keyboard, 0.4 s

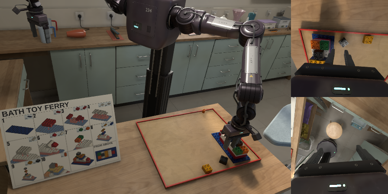R -511 417 1069, 0 100 0, -80 0 61, 110. L 433 685 639, 0 100 1, -95 0 -31, 31. Base. Camera 779, 5 57 82, 100 -8 0

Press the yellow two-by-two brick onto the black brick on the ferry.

L> a76 f30 s55 q1 z10
